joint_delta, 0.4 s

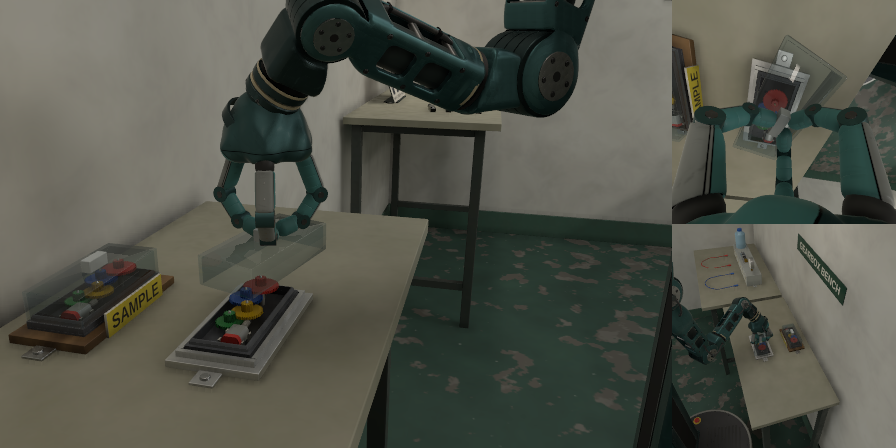R joints -53 9 102 -33 -87 -129, 357 264 89, 0 -2 -100, -100 7 0, 13, tips 0 -18 136, 12 7 135, -12 7 135. Torso joints 739. Base. Camera 37 798 315, 39 -86 -32, -91 -41 1

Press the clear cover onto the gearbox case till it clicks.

R477525425554608424487t500507497i495497496m505497495 B500500500
